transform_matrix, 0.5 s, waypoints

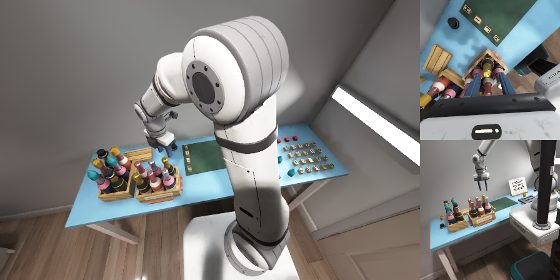R 414 272 245, 0 0 -100, -64 -77 0, 42. Base. Head -8 49. Camera 0 139 765, 66 -9 -75, -14 -99 0
matrix: 0.772 -0.635 -0.002 0.414 -0.635 -0.772 -0.003 0.272 0.000 0.004 -1.000 0.245; gripper: 0.042
base: 0.000 0.000 0.000
head: -0.140 0.849

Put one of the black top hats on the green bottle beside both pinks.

matrix: 0.882 -0.471 -0.002 0.583 -0.471 -0.882 -0.003 0.272 0.000 0.004 -1.000 0.136
